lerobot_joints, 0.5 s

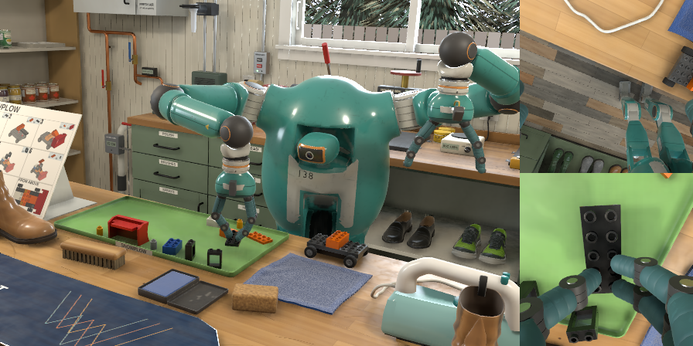R joints 94 55 -79 88 96 -85 -39, 514 -174 61, -1 0 -100, -4 100 0, 8, tips 0 -13 146, 12 12 147, -12 12 147. L joints 102 67 -61 84 -78 110 -47, 493 271 254, 0 1 -100, 0 -100 -1, 126, tips 0 75 145, 12 -74 147, -12 -74 147. Torso joints 478. Base. Camera 1728 71 541, -95 -15 -26, -17 99 4
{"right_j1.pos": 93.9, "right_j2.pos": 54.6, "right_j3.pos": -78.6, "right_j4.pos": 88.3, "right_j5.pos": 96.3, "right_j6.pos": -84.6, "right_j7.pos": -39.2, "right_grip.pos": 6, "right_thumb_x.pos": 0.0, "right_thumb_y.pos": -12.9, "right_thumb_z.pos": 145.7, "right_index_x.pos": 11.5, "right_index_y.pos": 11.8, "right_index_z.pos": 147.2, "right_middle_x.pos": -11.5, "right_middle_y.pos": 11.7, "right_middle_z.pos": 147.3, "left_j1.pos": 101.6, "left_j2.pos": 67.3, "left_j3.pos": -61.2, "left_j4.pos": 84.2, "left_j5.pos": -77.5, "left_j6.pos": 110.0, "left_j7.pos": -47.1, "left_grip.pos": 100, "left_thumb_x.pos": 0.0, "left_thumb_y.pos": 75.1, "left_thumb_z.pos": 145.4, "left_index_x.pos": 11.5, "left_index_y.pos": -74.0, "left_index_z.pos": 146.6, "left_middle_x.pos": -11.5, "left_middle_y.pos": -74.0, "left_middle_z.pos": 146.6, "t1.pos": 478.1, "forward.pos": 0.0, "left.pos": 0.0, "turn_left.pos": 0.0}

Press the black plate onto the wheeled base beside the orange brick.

{"right_j1.pos": 98.0, "right_j2.pos": 48.3, "right_j3.pos": -75.3, "right_j4.pos": 91.4, "right_j5.pos": 97.5, "right_j6.pos": -89.1, "right_j7.pos": -53.2, "right_grip.pos": 0, "right_thumb_x.pos": 0.0, "right_thumb_y.pos": 3.3, "right_thumb_z.pos": 138.0, "right_index_x.pos": 11.5, "right_index_y.pos": -1.9, "right_index_z.pos": 141.2, "right_middle_x.pos": -11.5, "right_middle_y.pos": -2.1, "right_middle_z.pos": 141.5, "left_j1.pos": 101.5, "left_j2.pos": 67.4, "left_j3.pos": -61.2, "left_j4.pos": 84.3, "left_j5.pos": -77.5, "left_j6.pos": 110.0, "left_j7.pos": -47.1, "left_grip.pos": 100, "left_thumb_x.pos": 0.0, "left_thumb_y.pos": 75.1, "left_thumb_z.pos": 145.4, "left_index_x.pos": 11.5, "left_index_y.pos": -74.0, "left_index_z.pos": 146.6, "left_middle_x.pos": -11.5, "left_middle_y.pos": -74.0, "left_middle_z.pos": 146.6, "t1.pos": 478.2, "forward.pos": 0.0, "left.pos": 0.1, "turn_left.pos": 0.0}
